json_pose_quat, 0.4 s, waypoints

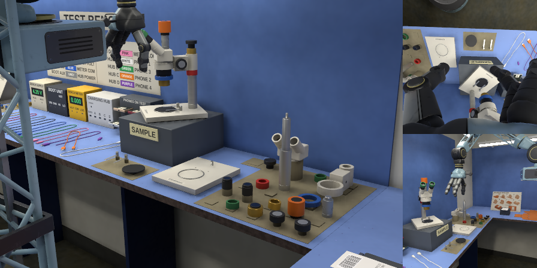R 606 231 377, 2 1 -100, 12 99 1, 94, tips 0 -60 176, 30 125 157, 0 58 178, -30 125 157. Base. Camera -527 -854 599, 78 56 -29, 58 -82 -2
{"arm": {"position": [0.606, 0.231, 0.377], "rotation": [0.009, 0.059, 0.998, 0.004], "gripper": 0.094, "thumb": [0.000, -0.060, 0.176], "index": [0.030, 0.125, 0.157], "middle": [0.000, 0.058, 0.178], "ring": [-0.030, 0.125, 0.157]}, "base": [0.000, 0.000, 0.000]}

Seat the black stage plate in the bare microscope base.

{"arm": {"position": [0.606, 0.232, 0.278], "rotation": [0.009, 0.059, 0.998, 0.005]}, "base": [0.000, 0.000, -0.001]}
